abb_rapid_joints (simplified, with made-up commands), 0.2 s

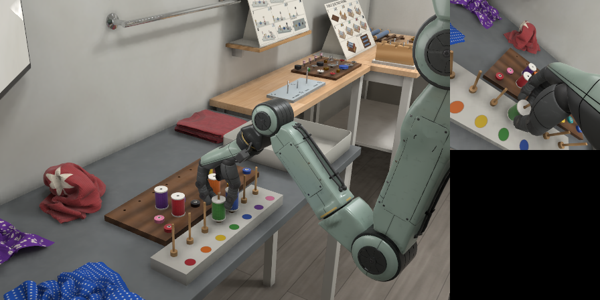R joints -20 4 128 4 -95 -5, 505 195 92, 0 0 -100, 89 46 0, 31, tips 19 29 149, 31 79 150, 8 80 149, -14 52 67. Torso joints 570. Base. Camera -435 684 701, 80 -43 -41, -47 -88 1
MoveAbsJ [-20.4,4.1,127.9,4.2,-95.1,-5.0], v10, fine, tool0;
g_MoveTo 30.8;
Set_thumb [19.1,29.4,148.8];
Set_index [31.3,78.5,150.1];
Set_middle [7.7,79.9,149.1];
Set_ring [-13.6,51.5,67.4];
Set_torso [569.5];
Set_base [0.0,0.0,0.0];

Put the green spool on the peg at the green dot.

MoveAbsJ [-19.1,7.1,129.1,6.0,-99.4,-6.6], v150, fine, tool0;
g_MoveTo 45.1;
Set_thumb [19.2,23.3,148.8];
Set_index [30.3,88.5,150.1];
Set_middle [7.7,87.9,150.1];
Set_ring [-13.6,50.5,73.4];
Set_base [0.1,0.0,0.0];
